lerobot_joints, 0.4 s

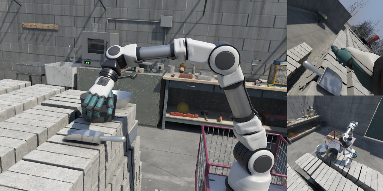R joints 71 21 -16 80 52 74 -100, 486 -676 1198, 12 -14 -98, 99 0 13, 0, tips 64 96 79, 23 81 105, 4 84 111, -13 80 108. Camera 1179 -399 1481, -95 -17 -26, -20 98 7
{"j1.pos": 70.6, "j2.pos": 21.4, "j3.pos": -16.5, "j4.pos": 80.0, "j5.pos": 51.9, "j6.pos": 74.2, "j7.pos": -100.4, "grip.pos": 0, "thumb_x.pos": 63.8, "thumb_y.pos": 96.0, "thumb_z.pos": 79.3, "index_x.pos": 23.2, "index_y.pos": 81.0, "index_z.pos": 105.1, "middle_x.pos": 4.4, "middle_y.pos": 84.1, "middle_z.pos": 111.0, "ring_x.pos": -13.2, "ring_y.pos": 79.7, "ring_z.pos": 107.5}

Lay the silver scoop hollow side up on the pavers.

{"j1.pos": 71.2, "j2.pos": 20.2, "j3.pos": -15.7, "j4.pos": 83.8, "j5.pos": 54.2, "j6.pos": 74.1, "j7.pos": -102.3, "grip.pos": 0, "thumb_x.pos": 64.4, "thumb_y.pos": 95.9, "thumb_z.pos": 79.4, "index_x.pos": 23.2, "index_y.pos": 80.8, "index_z.pos": 105.1, "middle_x.pos": 4.4, "middle_y.pos": 83.6, "middle_z.pos": 110.8, "ring_x.pos": -13.4, "ring_y.pos": 78.6, "ring_z.pos": 106.2}
